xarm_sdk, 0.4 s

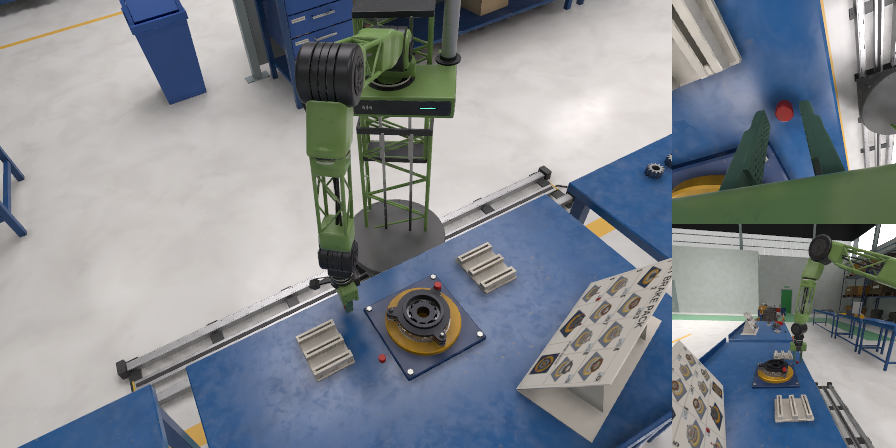R 805 -54 16, 0 0 -100, -85 -53 0, 35. Base. Camera 1537 178 1212, -65 -20 -74, -18 98 -10
arm.set_servo_cartesian([805.0, -53.8, 16.0, 179.8, 0.0, -58.0])
arm.set_gripper_position(285)
base.move(0.0, 0.0, 0.0)

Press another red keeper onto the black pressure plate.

arm.set_servo_cartesian([804.9, -53.8, 2.4, 180.0, -0.1, -58.0])
base.move(0.1, 0.0, 0.0)
